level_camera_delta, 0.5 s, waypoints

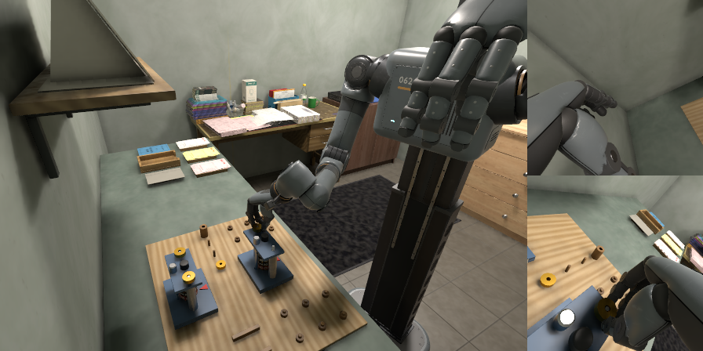R -4 533 671, -1 100 -1, -70 -1 71, 9, tips 17 31 122, 25 65 125, 6 48 120, -14 43 57. L 194 88 297, 0 100 0, 76 0 65, 96, tips 17 13 122, 29 -106 123, 6 -107 125, -18 -107 121. Base. Camera 674, 1 48 88, 100 -1 0

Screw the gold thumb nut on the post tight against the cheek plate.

R495499499500500500491t504514496i499490497m500499498r500500500 L497501500500500500500 B500500500
